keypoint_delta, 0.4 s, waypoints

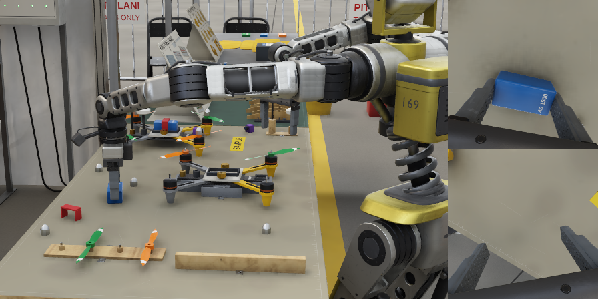R 156 525 2010, 0 100 1, -71 -1 70, 96. L -264 594 1680, 0 100 0, -11 0 99, 70. Base. Camera 619, 0 28 96, 100 0 0

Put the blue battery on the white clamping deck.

L515481504509500491491500509 B500500500
